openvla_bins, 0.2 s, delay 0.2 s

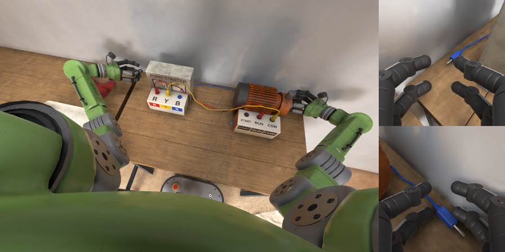R 505 -140 760, -48 -53 70, 81 -57 13, 22, tips 19 -19 146, 18 19 146, -18 20 147, -18 -19 146. L -263 -280 778, 78 -21 59, 49 79 -37, 26, tips 18 21 146, 18 -21 147, -18 -21 147, -18 21 147. Base. Camera 659, 0 -43 -90

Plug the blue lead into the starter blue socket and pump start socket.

129 131 127 128 128 128 45 128 128 128 128 128 128 128 128 128 128 128 128 128 128 128 128 128 128 53 128 128 128 128 128 128 128 128 128 128 128 128 128 128 128
